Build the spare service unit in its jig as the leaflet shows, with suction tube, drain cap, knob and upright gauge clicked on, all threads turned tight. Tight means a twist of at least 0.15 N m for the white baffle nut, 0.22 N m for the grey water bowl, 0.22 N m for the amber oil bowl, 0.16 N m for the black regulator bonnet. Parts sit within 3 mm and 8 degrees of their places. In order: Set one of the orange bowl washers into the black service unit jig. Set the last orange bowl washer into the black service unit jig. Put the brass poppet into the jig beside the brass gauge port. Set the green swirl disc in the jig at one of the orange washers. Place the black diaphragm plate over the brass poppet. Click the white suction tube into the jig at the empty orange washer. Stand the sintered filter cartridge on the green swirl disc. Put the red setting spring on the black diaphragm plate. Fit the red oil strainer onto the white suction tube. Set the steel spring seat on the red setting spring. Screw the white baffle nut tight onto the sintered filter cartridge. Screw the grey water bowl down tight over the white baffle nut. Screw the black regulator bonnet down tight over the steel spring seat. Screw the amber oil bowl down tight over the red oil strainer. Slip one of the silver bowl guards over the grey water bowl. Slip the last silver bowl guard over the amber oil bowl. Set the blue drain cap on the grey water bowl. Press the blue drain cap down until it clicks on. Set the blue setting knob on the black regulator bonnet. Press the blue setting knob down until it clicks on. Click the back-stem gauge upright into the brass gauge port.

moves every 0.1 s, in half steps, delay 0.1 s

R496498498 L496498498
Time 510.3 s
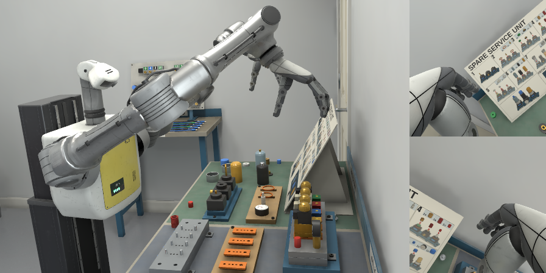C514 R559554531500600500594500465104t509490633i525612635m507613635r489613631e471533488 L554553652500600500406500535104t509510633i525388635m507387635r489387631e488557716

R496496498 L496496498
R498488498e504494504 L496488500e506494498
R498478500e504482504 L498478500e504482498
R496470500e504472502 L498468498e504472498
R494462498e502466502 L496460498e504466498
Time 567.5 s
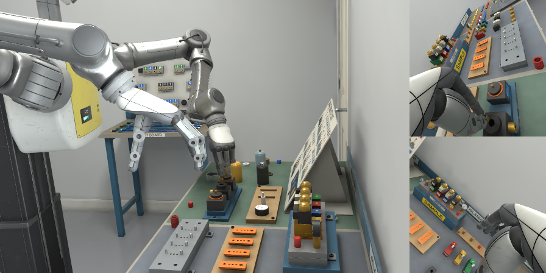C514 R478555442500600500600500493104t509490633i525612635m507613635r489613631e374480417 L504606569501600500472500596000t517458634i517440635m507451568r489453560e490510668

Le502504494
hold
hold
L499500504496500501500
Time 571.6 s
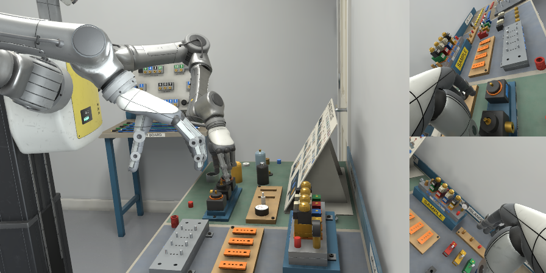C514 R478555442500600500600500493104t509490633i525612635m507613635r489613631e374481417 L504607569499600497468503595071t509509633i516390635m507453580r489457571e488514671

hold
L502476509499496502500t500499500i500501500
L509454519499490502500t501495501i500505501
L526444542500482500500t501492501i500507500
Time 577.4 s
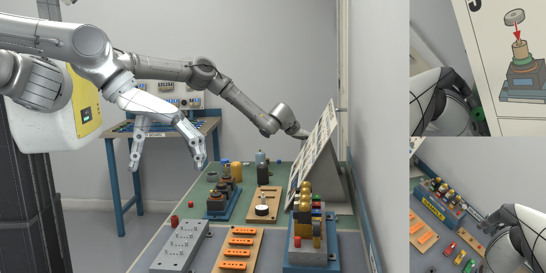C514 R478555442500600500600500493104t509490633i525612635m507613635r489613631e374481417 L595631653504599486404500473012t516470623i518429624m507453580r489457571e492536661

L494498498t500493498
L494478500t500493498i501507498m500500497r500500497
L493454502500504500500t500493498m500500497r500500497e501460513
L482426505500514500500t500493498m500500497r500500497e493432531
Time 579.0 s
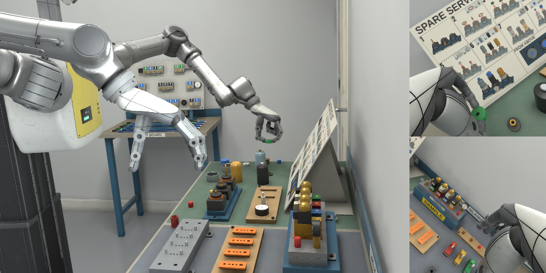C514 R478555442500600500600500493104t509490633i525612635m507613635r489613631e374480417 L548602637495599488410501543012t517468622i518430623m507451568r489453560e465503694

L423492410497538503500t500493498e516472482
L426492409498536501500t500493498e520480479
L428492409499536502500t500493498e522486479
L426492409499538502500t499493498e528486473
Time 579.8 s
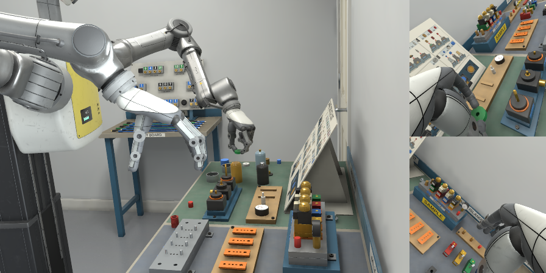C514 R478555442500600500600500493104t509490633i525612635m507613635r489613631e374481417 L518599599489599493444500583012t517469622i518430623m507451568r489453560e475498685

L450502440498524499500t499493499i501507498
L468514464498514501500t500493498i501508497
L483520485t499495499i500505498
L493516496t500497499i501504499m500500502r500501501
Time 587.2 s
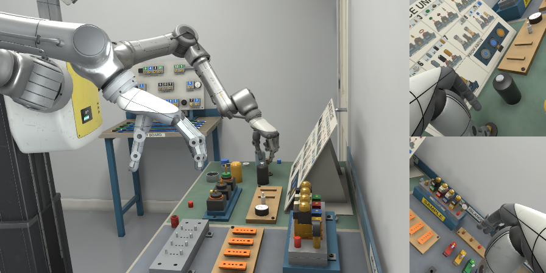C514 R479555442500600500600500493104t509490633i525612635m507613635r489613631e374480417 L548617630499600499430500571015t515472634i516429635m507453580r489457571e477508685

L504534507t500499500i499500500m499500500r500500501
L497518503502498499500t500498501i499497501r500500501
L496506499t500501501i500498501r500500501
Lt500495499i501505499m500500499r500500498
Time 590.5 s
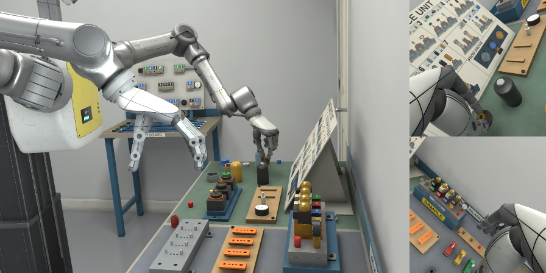C514 R478555442500600500600500493104t509490633i525612635m507613635r489613631e374480417 L545607624501600499435501576003t516464634i517437635m507452572r489456563e476500684

L442448426502518501500t501486496m500500497r500499498
L437462420499518502500t501486495m500500497
L436474418499520502500t501486495m500499498r500499499
L436484416499520502500t501486495r500498499
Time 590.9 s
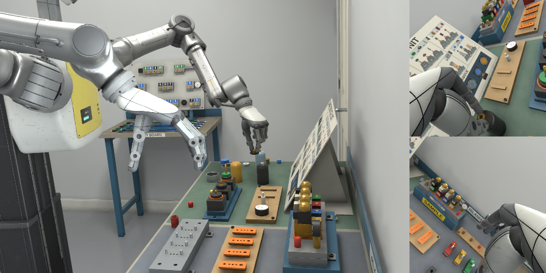C514 R478555442500600500600500493104t509490633i525612635m507613635r489613631e374480417 L532599608501600500446500584003t516464634i517437635m507452568r489455561e475495683

L435490413499518502500t501486496m500499499
L435494413499518502500t501486496
L435496413498518499500t501486496
L434498415498518499500t501486496e532522467
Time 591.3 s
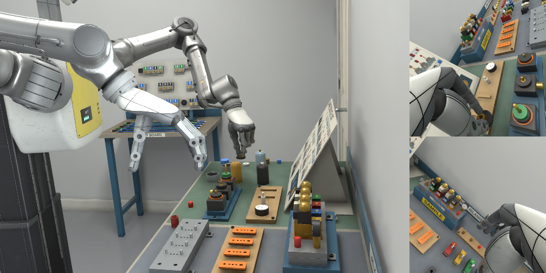C514 R478555442500600500600500493104t509490633i525612635m507613635r489613631e374480417 L519597589500600500458500591004t516464634i517437635m507451568r489453560e479499680

L436502416498518499500t501489496i502512496e536522462
L439510421500518500500t501487496i502513496e539530457
L447522431499516502500t501486495i502514495
L462530452498512501500t501486496
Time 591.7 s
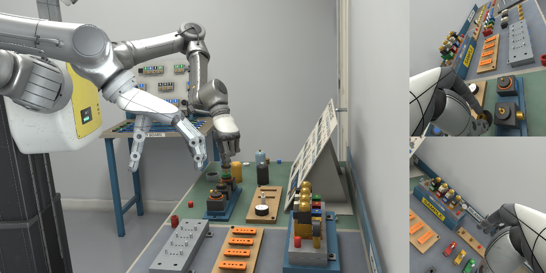C514 R478555442500600500600500493104t509490633i525612635m507613635r489613631e374480417 L507600572500600501470500595004t516464634i517437636m507451568r489453560e487505671

L479538478t501489497i502512496
L493530496498502499500t500493498i501507498
Lt500494498i501506498m500501501r500501501
Lt500494498m500501502
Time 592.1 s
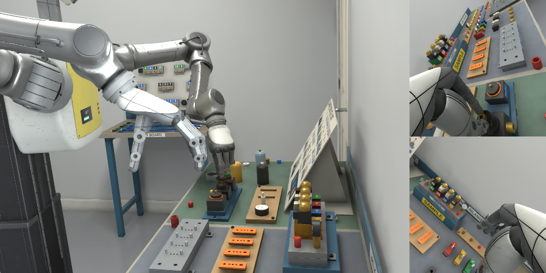C514 R479555442500600500600500493104t509490633i525612635m507613635r489613631e374481417 L504606569500600500473500596004t516464634i517437636m507451568r489453560e489513670

L498498501t500494498r500501502
Lt500494498
L498500501497500497500
L497500503493500494500
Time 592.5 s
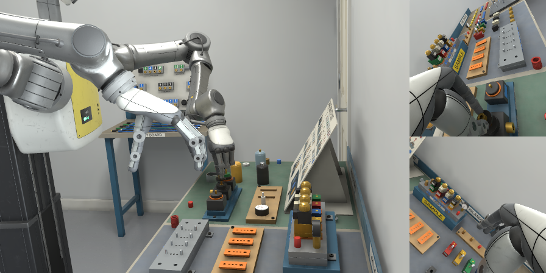C514 R478555442500600500600500493104t509490633i525612635m507613635r489613631e374481417 L504606568501600499472501596003t516464634i517437635m507452569r489454562e489514670

L496502505491500493500
L496504505
L499506504
L500508500
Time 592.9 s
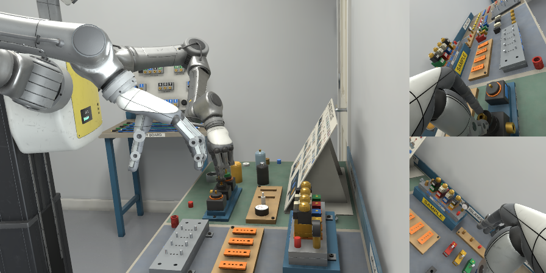C514 R478555442500600500600500493104t509490633i525612635m507613635r489613631e374481417 L504607569504600495473506596003t516464634i517437635m507452569r489454562e487518673

L498510499
L498510501
L497510503
L499508504
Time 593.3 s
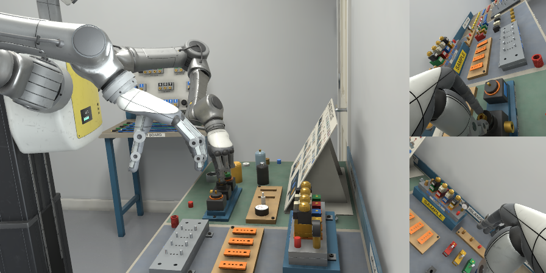C514 R478555442500600500600500493104t509490633i525612635m507613635r489613631e374481417 L504609569503600495473505596003t516464634i517437635m507452569r489454562e487521673

L499506502
hold
L498500501
Lt500494499m500500501
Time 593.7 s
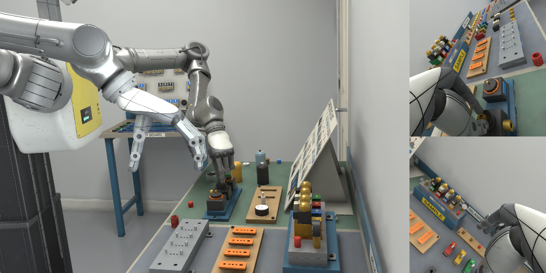C514 R478555442500600500600500493104t509490633i525612635m507613635r489613631e374481417 L504610569504600495473505596003t516464634i517437635m507452569r489454562e487521673

Lt500494499
Lt500495499i501505498m500500501r500500501
L498498501500498500500t500499499i500501499m500500502r500501504
Lt499503500i499496500m500501508r500501506
L498498499498498499500t499505500i499494500m500501505r500501506
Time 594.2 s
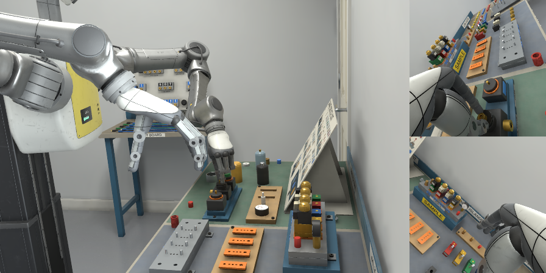C514 R478555442500600500600500493104t509490633i525612635m507613635r489613631e374481417 L504610569503600496472505596004t516464634i517436635m507452571r489455565e487521673

L498498501498496499500t499505501m500500503r500501505
Lm500500502
L499498504500496500500r500501502
L499498502m500500502
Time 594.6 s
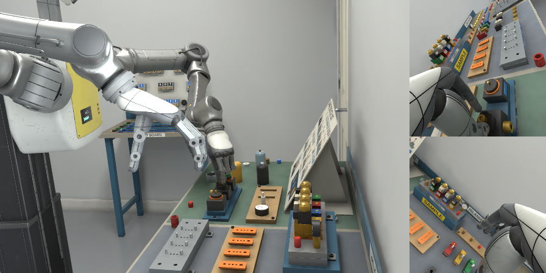C514 R478555442500600500600500493104t509490633i525612635m507613635r489613631e374481417 L504610568504600495470506595011t515469635i516431635m507453577r489456571e486523674

L498490501m500500502
L498474501m500500502
L502466501t500499499
L509468496
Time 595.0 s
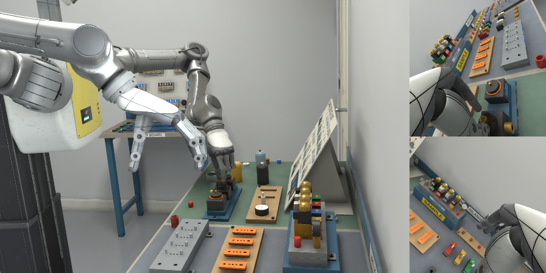C514 R478555442500600500600500493104t509490633i525612635m507613635r489613631e374481417 L504606568504600495469506595012t515469635i516430635m507453579r489457571e486519674

L526480489t500499500
L550492477502500501500
L571504468503502503500
L584512461505504504500
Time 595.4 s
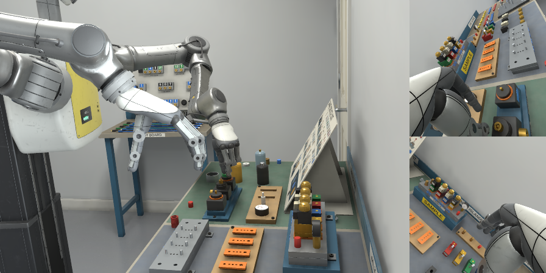C514 R478555442500600500600500493104t509490633i525612635m507613635r489613631e374481417 L512603565503600496469505595010t515468634i516430635m507453580r489457571e491513666

L586518460506504502500e544458400
L581520462504504501500e539462397
L564524470502502501500e529476411
L540526482502502501500e519500439
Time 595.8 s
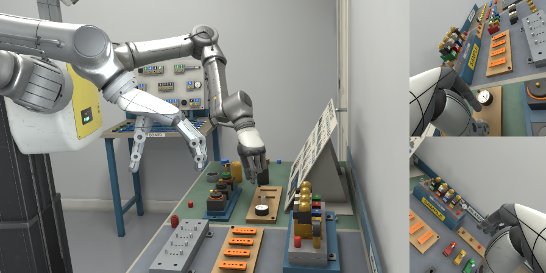C514 R479555442500600500600500493104t509490633i525612635m507613635r489613631e374481417 L530608556500600499472501596010t515468634i516430635m507453580r489457571e499505645

L519524493e511514470
L504510499e505512489
Le502504494
hold
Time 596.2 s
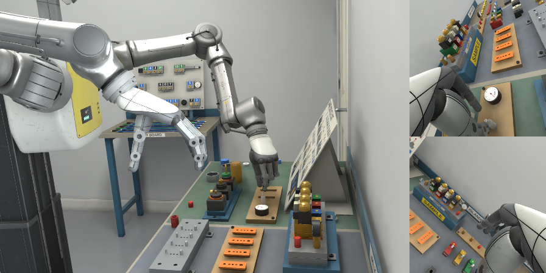C514 R478555442500600500600500493104t509490633i525612635m507613635r489613631e374480417 L534612554500600500473500596010t515468634i516430635m507453580r489457571e501506642

hold
hold
hold
hold
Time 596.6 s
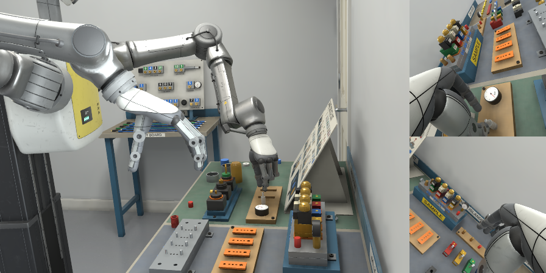C514 R478555442500600500600500493104t509490633i525612635m507613635r489613631e374481417 L534612554500600500473500596010t515468634i516430635m507453580r489457571e501507642

L498500506
hold
hold
hold
L498512499t500497500i500502500
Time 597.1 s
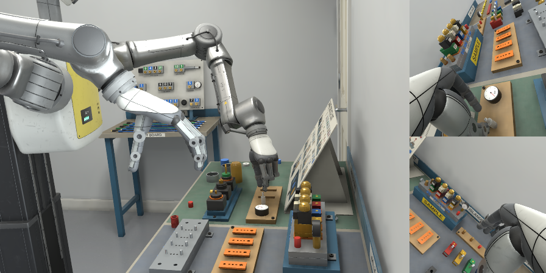C514 R478555442500600500600500493104t509490633i525612635m507613635r489613631e374481417 L534612555500600500473500596010t515468634i516430635m507453580r489457571e501507642

L500526500t500496499
L499530502t501492498i501507499m500500498r500500498
L499522502t500499500i500501500m499500501r499500500
L498512501t500499500i500501500m499500501r499500500
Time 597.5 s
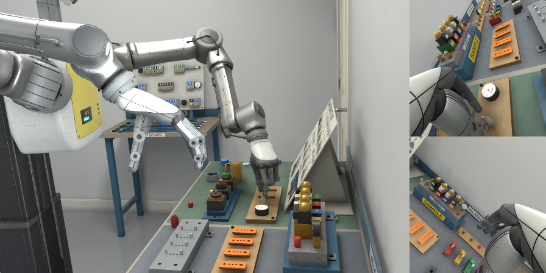C514 R478555442500600500600500493104t509490633i525612635m507613635r489613631e374481417 L535617554500600500473500596002t516462633i517434635m507453579r489457571e501512642

Lt500495499i501505499m500500499r500500499
Lt500502500i500500501m500499500r501500500
hold
Lt499505501i499497501r500500501
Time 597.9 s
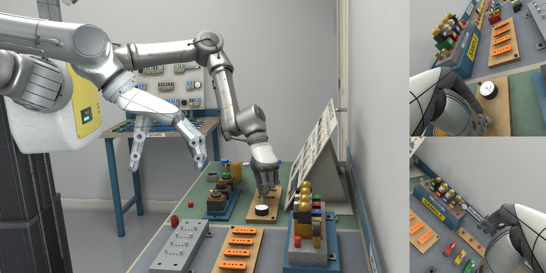C514 R478555442500600500600500493104t509490633i525612635m507613635r489613631e374481417 L535618554500600500473500596002t517462633i517435635m507453579r489457570e501513642

Lt500500501i500502500m500500501
Lt500497501i500506500
Lt501495500i501506500
Lt501494500i501507500
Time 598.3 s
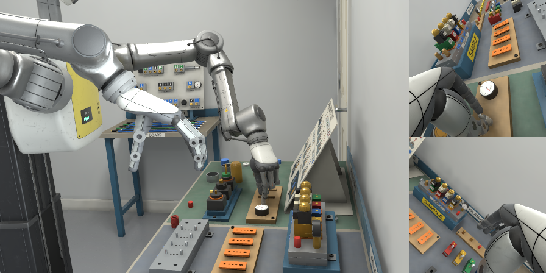C514 R478555442500600500600500493104t509490633i525612635m507613635r489613631e374481417 L535618554500600500473500596002t516463635i517438636m507453580r489457571e501513642

Lt501495500i501507500
Lt500499500i500503499
Lt500495498i501506497m500500499
Lt501490496i501508496m500500496r500500497
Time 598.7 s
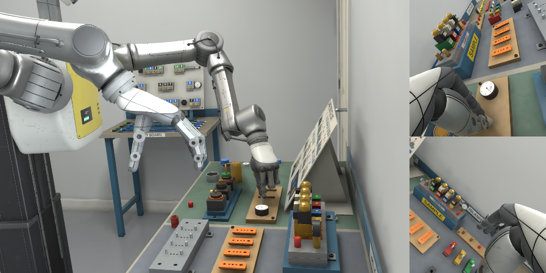C514 R478555442500600500600500493104t509490633i525612635m507613635r489613631e374481417 L535618554500600500473500596000t516462635i518444636m507453580r489457571e501513642

L495496503t502485495i502509496
L493478502t502486495m500500497r500500497
L487456501t501487496i502512496m500500497r500500497
L459442497t501488497m500500497r500500497
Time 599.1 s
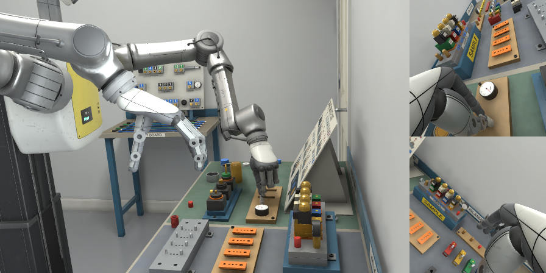C514 R479555442500600500600500493104t509490633i525612635m507613635r489613631e374481417 L534615554500600500473500596000t517459634i518442636m507453576r489457568e501509643

L429440493t500492498i501510497m500500497r500500497e488476534
L407448491t500493498i501509497m500500497r500499497e487494540
L397460490t501491497i502510497m500500497r500499497e488510534
L397474490t501490497i502511496m500500497e491522524
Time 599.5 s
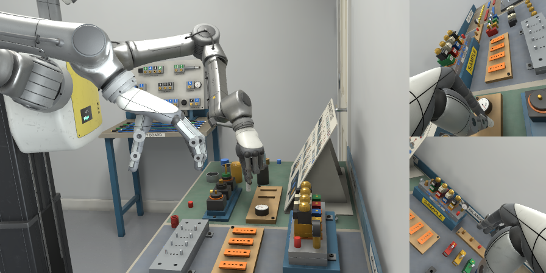C514 R478555442500600500600500493104t509490633i525612635m507613635r489613631e374481417 L519604553501600500472500596000t517459634i518442636m507453572r489456564e497508652

L408480489t501489497i502512496m500500497r500499498e495524517
L427492492t501488496i502513495m500499498e498524506
L450498494t501487496m500499498r500499498e501520504
L473502499t501488496r500499499e501510496
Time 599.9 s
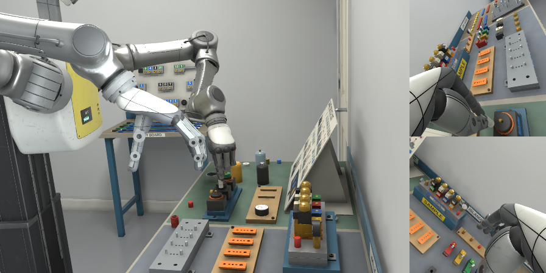C514 R478555442500600500600500493104t509490633i525612635m507613635r489613631e374481417 L502601550500600500472500596000t517459635i518443636m507452569r489455561e497513655

Lt501490496i502511496r500499499e501500496
Lt500493498i501507498r500499500
L498498501t501494498i501506498m500500502r500500502
Lm500501503
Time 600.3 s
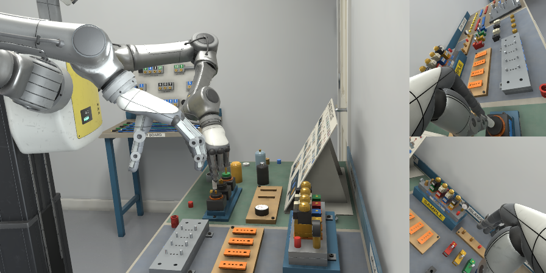C514 R478555442500600500600500493104t509490633i525612635m507613635r489613631e374481417 L500601550500600500473500596000t517460634i518442636m507452568r489454560e497513655

Lt501494498r500501503
L499500504494500498500m500500502
L501502504488500497500
L500504506487500496500t501493498i501507498m500500501
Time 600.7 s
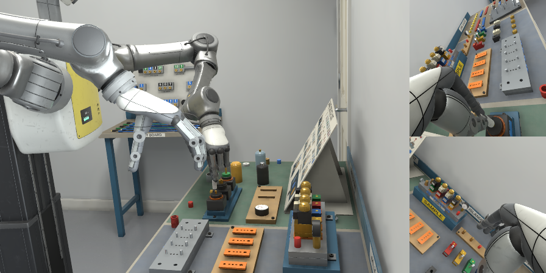C514 R478555442500600500600500493104t509490633i525612635m507613635r489613631e374481417 L500601550501600497473503596000t517460634i518442636m507452571r489455564e496517658

L499504504t501494498i501506498
L498506501
L498508499
L498508501
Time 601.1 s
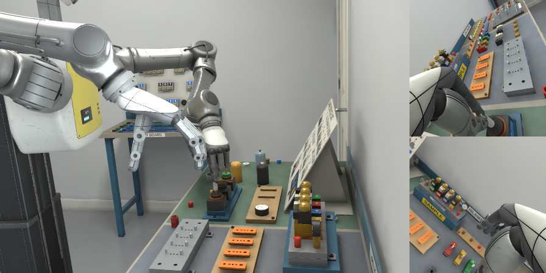C514 R478555442500600500600500493104t509490633i525612635m507613635r489613631e374481417 L500602550502600493473507596000t517460634i518442636m507452572r489455564e495521660

L497508503
L497506503
hold
hold
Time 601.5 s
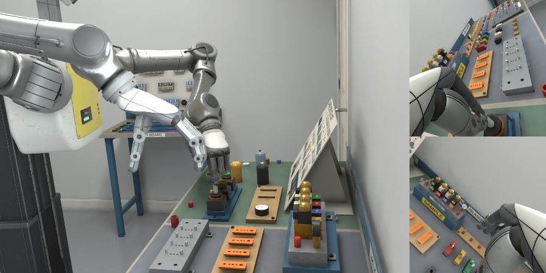C514 R478555442500600500600500493104t509490633i525612635m507613635r489613631e374481417 L500604550502600493473507596000t517460634i518442636m507452572r489455564e494522660

hold
Lt501492498i501508497
Lt501488497i502513496m500500499
L498504501t501486496i502514495m500500498r500500498
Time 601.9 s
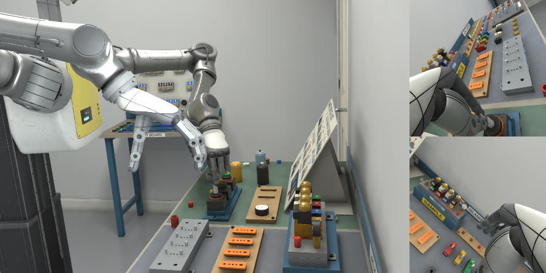C514 R478555442500600500600500493104t509490633i525612635m507613635r489613631e374481417 L500604550502600493473507596000t517460634i518442636m507452572r489455564e494522660

L499508502t501486496m500499497r500499497
L499510504t501486495
L497514503t502483494i503517493
L497520503t502481493i504520492m500500499
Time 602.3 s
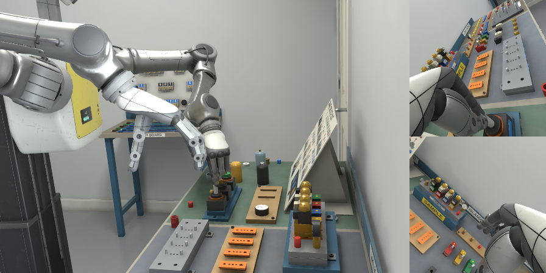C514 R478555442500600500600500493104t509490633i525612635m507613635r489613631e374481417 L500605550502600493473508596000t517459634i518442636m507451569r489454561e494523660

L498524501t502479491i504523490
L498528501t503476490i505525488
L497532503t503473488i506528486
L497536503t503472488i505529486
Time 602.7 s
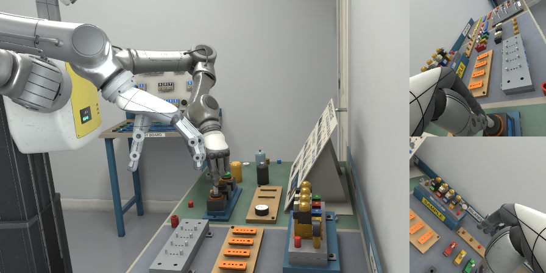C514 R478555442500600500600500493104t509490633i525612635m507613635r489613631e375481417 L500605550503600492473508596000t517459634i518443636m507451568r489454561e494524660

L497540503t503472488r500500499
Lt503472488
Lt503472488
Lt503472488i505529485
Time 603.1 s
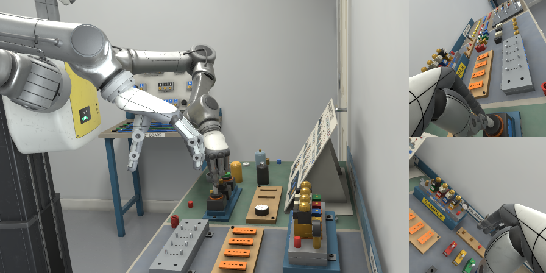C514 R478555442500600500600500493104t509490633i525612635m507613635r489613631e375481416 L500605550503600492473508596000t517459634i518444636m507451568r489454560e494524660

Lt503472488
L497538503t503472488
L497520503t503472488
L497502503t503472488e501496496
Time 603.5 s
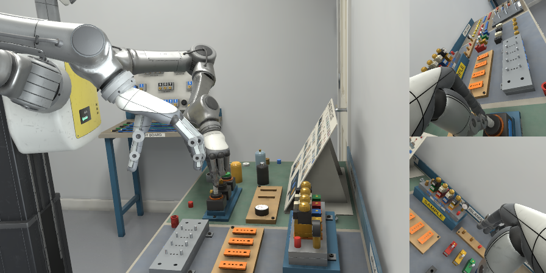C514 R478555442500600500600500493104t509490633i525612635m507613635r489613631e375481416 L500605550503600492473508596000t517459634i518444636m507451568r489454560e494524660

L495496503t503472488e501492498
L495492503t503472488e500494500
L495490503t503474489i504525487e501496498
Lt503477491i504523489m500500499e504492495
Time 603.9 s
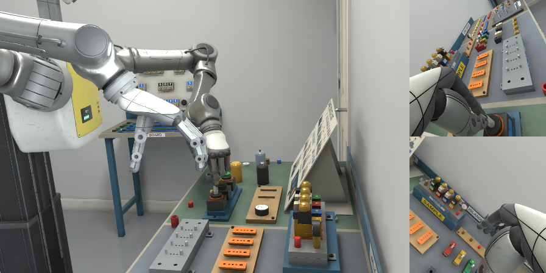C514 R479555442500600500600500493104t509490633i525612635m507613635r489613631e374480417 L500605550502600493473507596000t517459634i518444636m507451568r489454560e494523660

Re504504499 Lt503475489i505526487
Lt503472488i505528486
Lt503472488
Lt503472488
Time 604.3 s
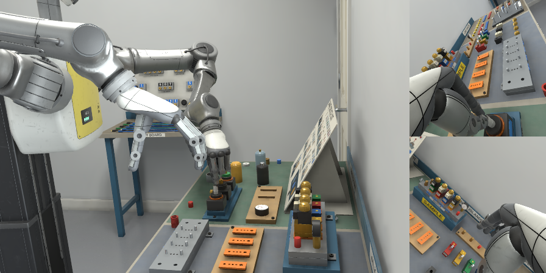C514 R479555442500600500600500493104t509490633i525612635m507613635r489613631e374480417 L501604550502600493473507596000t517458634i518444636m507451567r489454560e495522660

Lt503472488
L494490500t503473488
Lt503473488i506529485
Lt503474488
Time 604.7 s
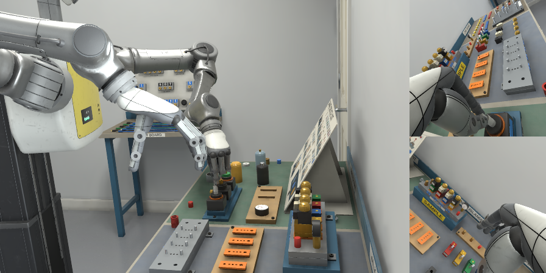C514 R479555442500600500600500493104t509490633i525612635m507613635r489613631e374480417 L501604550503600493472507596000t518455633i518446635m507452567r489454560e495521660

Lt502476489i505525487
Lt502475489
Lt502475489
L487486501t502475489i505526487
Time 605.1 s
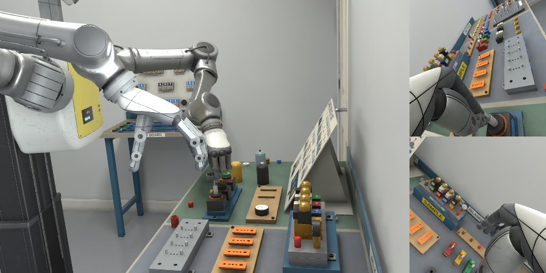C514 R479555442500600500600500493104t509490633i525612635m507613635r489613631e374480417 L502604550503600493472507596000t518455633i518447635m507452567r489454560e495521660

L488478499t502475489
Lt502475488
L489492501500500500500t502475488
Lt502476489m500500501
